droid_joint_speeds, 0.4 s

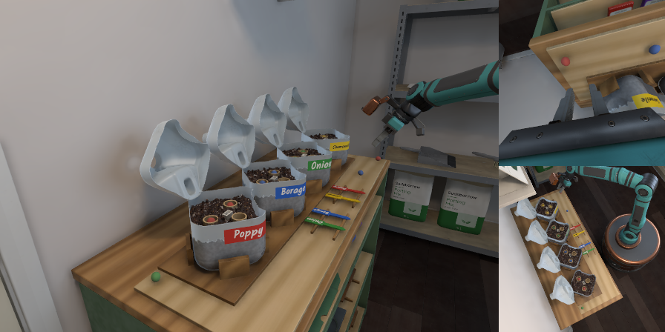R joints 35 3 104 35 56 -69, 685 -311 92, 55 19 -82, -32 95 0, 29. Camera 124 787 436, 73 -59 -36, -64 -77 -2

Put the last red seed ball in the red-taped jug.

[0.05, 0.03, 0.05, 0.05, -0.04, -0.11, 0.74]
